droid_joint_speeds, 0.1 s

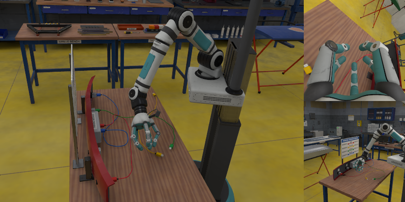R joints -41 42 110 -91 -49 143, 359 515 147, -28 76 -59, 96 16 -25, 50, tips 0 -33 147, 31 -10 146, 20 27 147, -20 26 147, -31 -11 147. Torso joints 786. Base. Camera 311 1441 910, 4 -87 -50, -99 -8 7

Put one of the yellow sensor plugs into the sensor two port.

[0.14, 0.22, -0.46, -1.17, -0.61, 0.13, 0.69, 0.000, 0.000, 0.000, 0.000, 0.000, 0.000, 0.000, 0.000, 0.000, 0.000, 0.000, 0.000, 0.000, 0.000, 0.000, 0.000, 0.000, 0.000, 0.00]
